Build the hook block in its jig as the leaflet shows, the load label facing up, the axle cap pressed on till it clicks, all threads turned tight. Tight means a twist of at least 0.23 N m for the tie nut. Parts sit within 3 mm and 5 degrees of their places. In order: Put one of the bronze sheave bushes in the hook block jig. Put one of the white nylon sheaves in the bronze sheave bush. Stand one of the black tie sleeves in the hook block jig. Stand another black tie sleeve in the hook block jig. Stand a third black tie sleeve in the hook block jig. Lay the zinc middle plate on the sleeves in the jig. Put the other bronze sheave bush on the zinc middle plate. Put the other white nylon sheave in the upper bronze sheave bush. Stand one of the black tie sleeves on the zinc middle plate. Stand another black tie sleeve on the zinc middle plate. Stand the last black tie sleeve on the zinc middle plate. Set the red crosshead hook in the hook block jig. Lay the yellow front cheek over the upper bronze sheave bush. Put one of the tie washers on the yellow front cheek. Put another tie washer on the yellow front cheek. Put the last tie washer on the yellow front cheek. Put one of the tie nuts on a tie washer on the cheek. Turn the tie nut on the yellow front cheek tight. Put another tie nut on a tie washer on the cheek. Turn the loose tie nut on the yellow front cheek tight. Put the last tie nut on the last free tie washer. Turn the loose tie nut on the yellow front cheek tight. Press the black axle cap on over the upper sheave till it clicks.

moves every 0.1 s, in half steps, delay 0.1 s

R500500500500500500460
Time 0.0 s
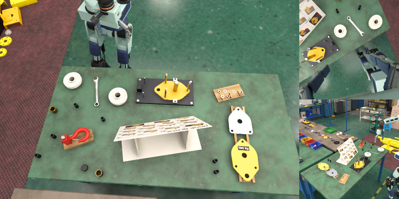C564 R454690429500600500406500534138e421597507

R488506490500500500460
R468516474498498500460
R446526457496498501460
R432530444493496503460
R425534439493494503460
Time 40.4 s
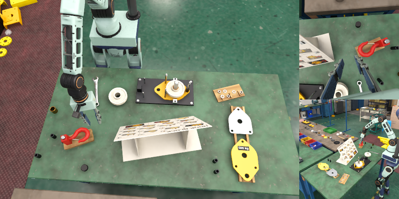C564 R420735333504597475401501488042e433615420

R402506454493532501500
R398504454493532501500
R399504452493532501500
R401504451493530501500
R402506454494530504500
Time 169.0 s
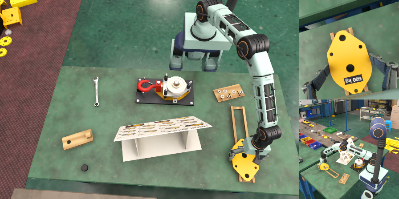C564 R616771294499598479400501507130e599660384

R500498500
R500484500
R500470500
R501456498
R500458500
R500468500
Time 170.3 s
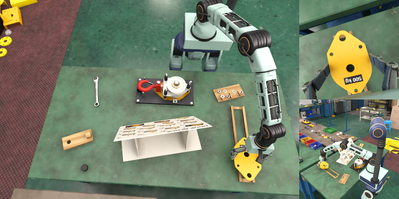C564 R616764294499598479400500507130e599655385

hold
hold
R500494500
hold
R497482510500504500500
R494460526500510500500
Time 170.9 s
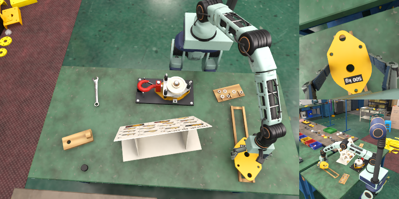C564 R616764294499598479400500507130e599654386

R489446550498516499500
R483450583500522500500
R478462602502528501500
R475466608502532501500
R474470610504536502500
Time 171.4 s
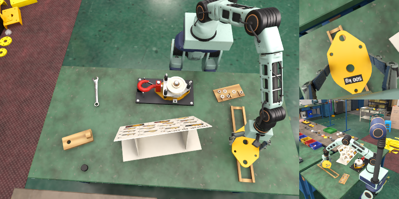C564 R612753313495598479404501527130e602631400

R472470609504538502500
R468472604502540501500
R462472604502542501500
R452470601502544501500
R443468592502544501500
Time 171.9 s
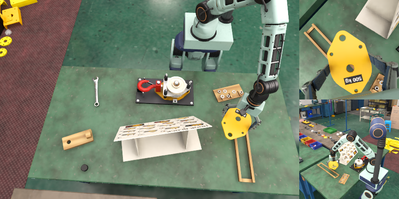C564 R603747342488598482421502561130e605615419

R433470585504546502500
R425472577504546502500
R416472569502544501500
R407470560502544501500
R401470550502542501500
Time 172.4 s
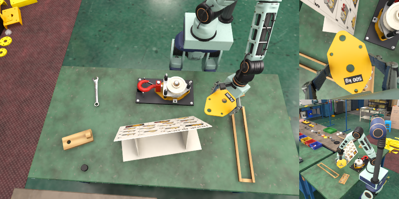C564 R586740362483598488450502587130e600607430

R398472542502540501500
R396474537502540501500
R394474536501538503500
R398476533501532503500
R398480533501528503500
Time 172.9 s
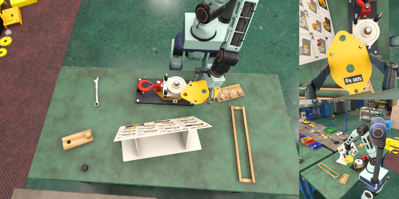C564 R559734374480598496486501599130e590602436

R416496528502524501500
R448516517500516500500
R474520508501508503500
hold
R500496500499500502500
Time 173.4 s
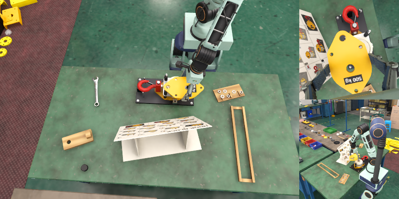C564 R540736380480598500505501600130e585603432

hold
hold
hold
hold
R503496499
hold
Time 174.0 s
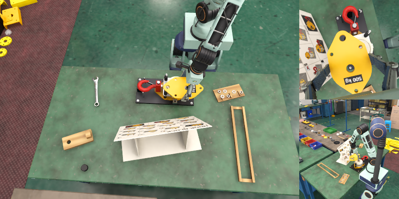C564 R540736380479598500505501600130e586603432

hold
hold
R486500515
R471504533
R460508547
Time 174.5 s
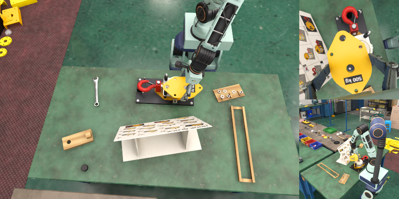C564 R537737383479598500505501600130e584603432

R454508554
R461506544
R475502530
R489500515
R497496505
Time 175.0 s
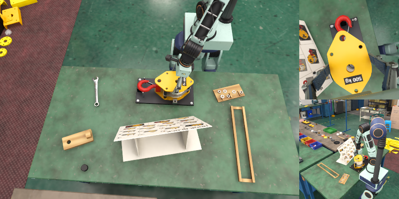C564 R528740393479598500505501600130e579602434

hold
hold
R499508506
R499520511
R498520508
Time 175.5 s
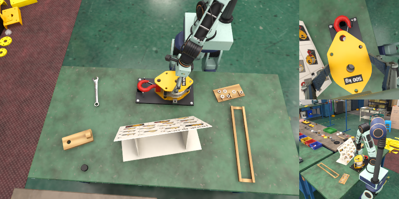C564 R528742394479598500505501600130e579602433

R498514504500502500500
R500512500
R502512501
R500516500
R500516500
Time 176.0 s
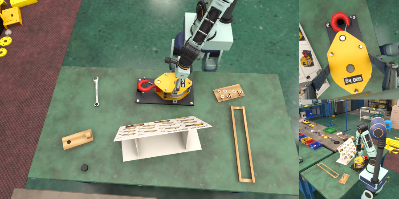C564 R528747395479598500506501600130e578604427

R500508500
hold
hold
R500506500500500500510
hold
hold
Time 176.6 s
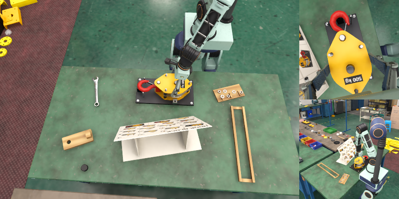C564 R528749395479598500506501600131e577606425

hold
R501484503
R500458500
R506432496500496500500
R515416492501486498500
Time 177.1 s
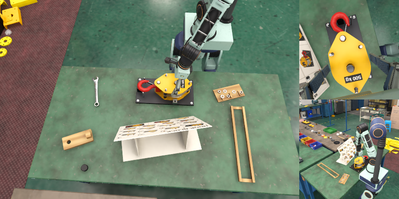C564 R528745395479598500506501600138e578604429

R536428480499472497500
R564462464500456496500
R584492454503440495460
R589506452504430495460
R585512461503428495460
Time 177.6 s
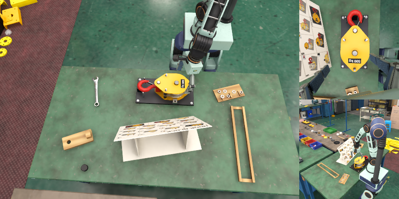C564 R541731387483598494473501596137e578598446

R584514469503428493460
R584514478505426494460
R585514485505424494460
R582512495505426494460
R582512504507426495460
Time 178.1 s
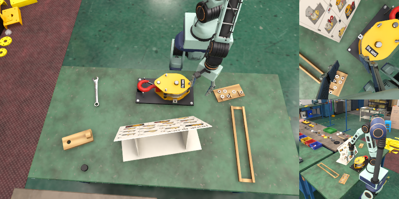C564 R567735379494599490414500550064e581599442

R583514513506426496500
R586516519505424498500
R586520523507426499500
R587530526507428499500
R576548523507432499500
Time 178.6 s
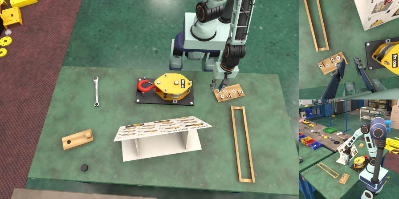C564 R588739383500600495401500489032e584600440

R556570518506440501500
R535574510504454500500
R515564505503472499500
R502540501500488500500
R497516501
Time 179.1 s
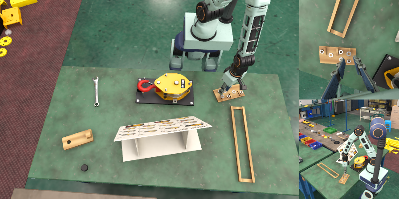C564 R601756386500600501417501443032e591607425

hold
hold
R500500500
R502510496501496498500
R502526492501488498500
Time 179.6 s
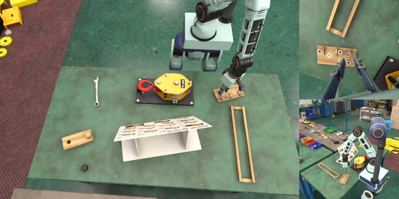C564 R601758387500600500418500442032e592608423

R500536491500486500500
R501534494498490499500
R501522498
hold
hold
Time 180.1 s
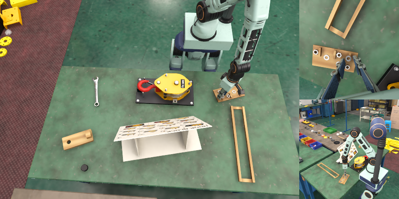C564 R601766385501600500423501436032e592614415

hold
R500500500500500500486
hold
hold
hold
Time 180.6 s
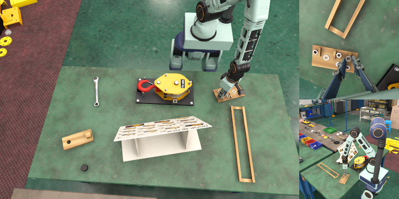C564 R601766385501600500423501436020e592614415

R500492500
R500476500
R499466502
R499466502
R500476500
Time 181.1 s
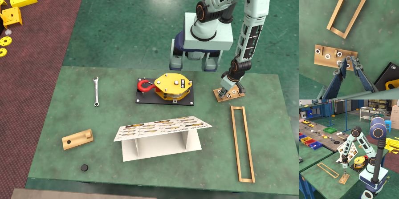C564 R601762385501600500423501436020e591611419

hold
hold
hold
R479486503
R455470507e476478531
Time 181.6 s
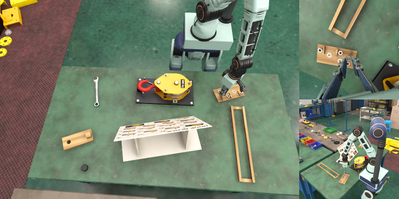C564 R601758385501600500424501436020e589608423

R435456511500502500500
R424450515
R420446515502502501500
R418446514502504501500
R418446514501504503500
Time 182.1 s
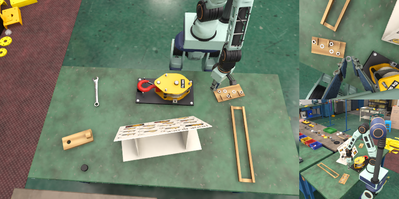C564 R584747388502600500423501437020e580601435

R418446514501504503500
R418450514
R414454512502504501500
R414468512
R421486513501502503500
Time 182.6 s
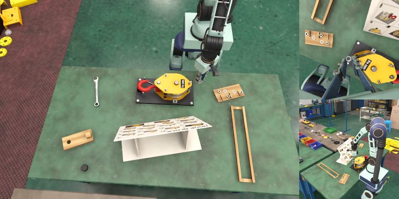C564 R561732393502600500420501439020e573597450

R449514509
R481534502
R498528499
hold
hold
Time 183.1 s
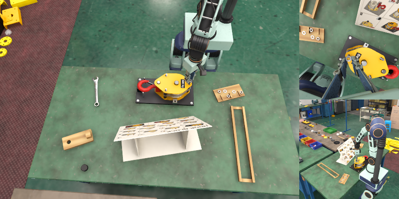C564 R549735395501600501420501440020e570597447

hold
R501510498
R501518498
R500520500
R500518500
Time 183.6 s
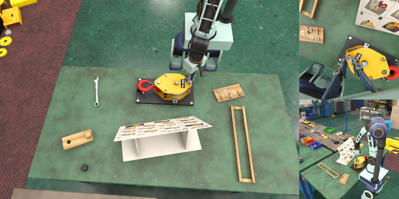C564 R550737395500600500420501440020e570598445

R500520500
R500520500
R500512500
R500504500
hold
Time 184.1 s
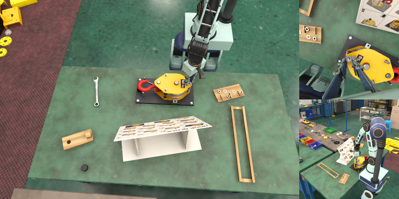C564 R550742395500600501420501440020e569599440

hold
R500500500500500500511
hold
hold
R498502499
hold
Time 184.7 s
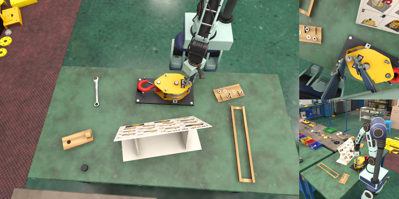C564 R550742395500600500420500440031e570599441

hold
R501488498
R503460499
R523450489500498500500
R556466471500492500500
